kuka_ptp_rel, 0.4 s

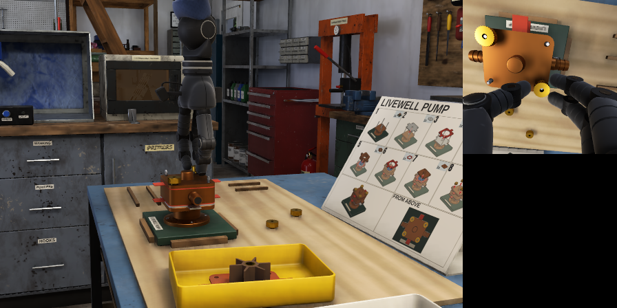R joints 115 15 -111 118 -67 15 109, 604 54 136, 0 0 -100, 13 99 0, 26, tips 0 -25 176, 15 24 178, -15 24 178. Torso joints 656. Base. Camera 152 -927 331, 47 87 -16, 88 -47 1

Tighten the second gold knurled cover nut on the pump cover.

PTP_REL {A1 2.39, A2 -0.82, A3 -2.90, A4 0.04, A5 3.47, A6 1.07, A7 -40.55}
GRIP(27.5)
SET_thumb({thumb_x 0.0, thumb_y 0.2, thumb_z 1.0})
